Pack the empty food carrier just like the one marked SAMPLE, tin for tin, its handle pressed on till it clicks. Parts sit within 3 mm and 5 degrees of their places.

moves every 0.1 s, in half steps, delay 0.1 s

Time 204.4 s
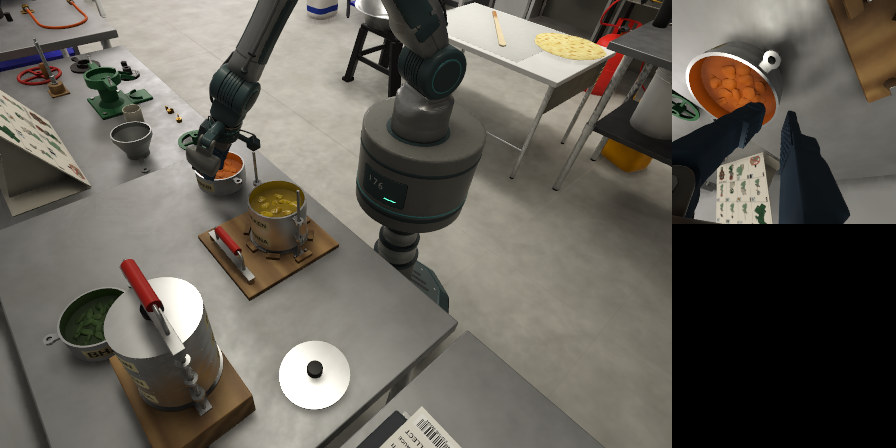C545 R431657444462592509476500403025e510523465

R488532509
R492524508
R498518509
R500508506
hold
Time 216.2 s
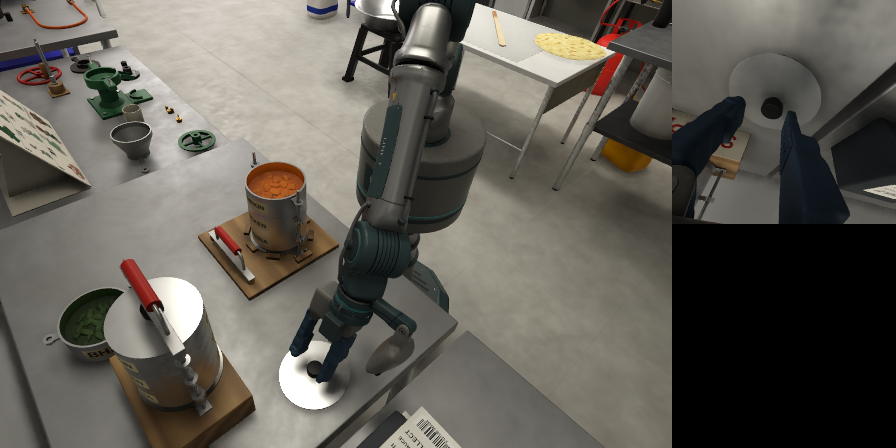C545 R503668325472591469574500433048e541545413

R494508503
hold
hold
R500496503500500500460
R500496503500500500460
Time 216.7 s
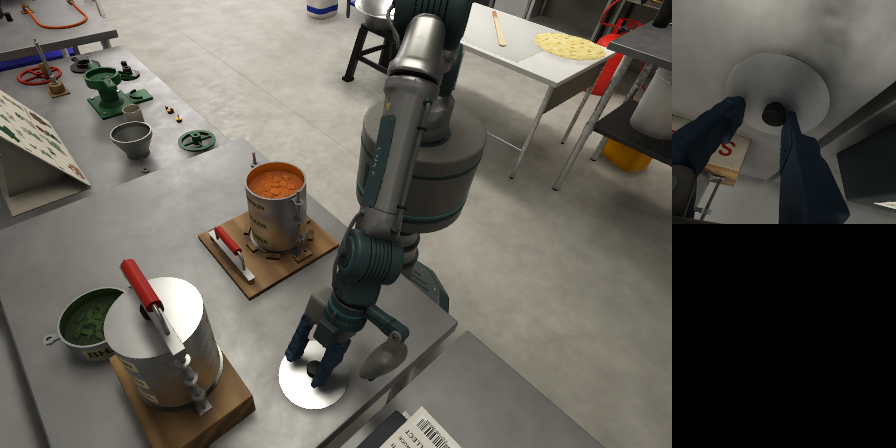C545 R501670325471591469574500433048e540547412

R500496503500500500460
R500496503500500500464
hold
hold
hold
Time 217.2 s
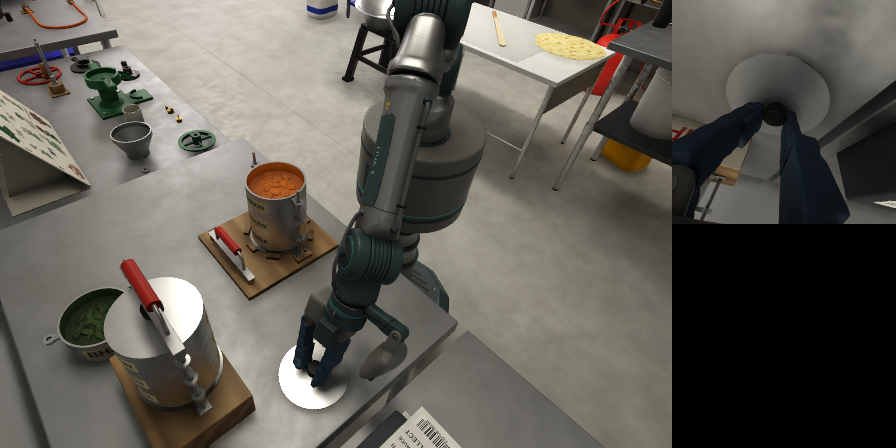C545 R501670325472591469574500433026e540547412

hold
R500482503
R498460504
R494434514500502500500
R486420529500506500500
R474418551500512500500
